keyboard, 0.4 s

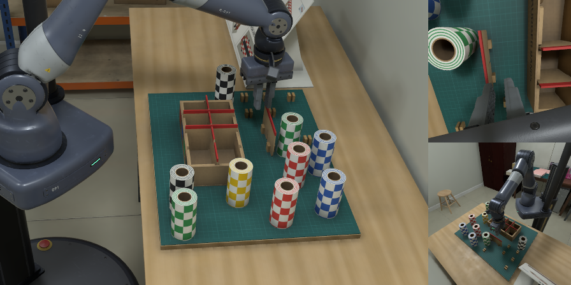R 164 880 1227, 0 100 0, -95 0 -32, 16. Base. Camera 1861, 4 63 77, 100 -6 0

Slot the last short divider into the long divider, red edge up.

> d16 f2 w7 e9
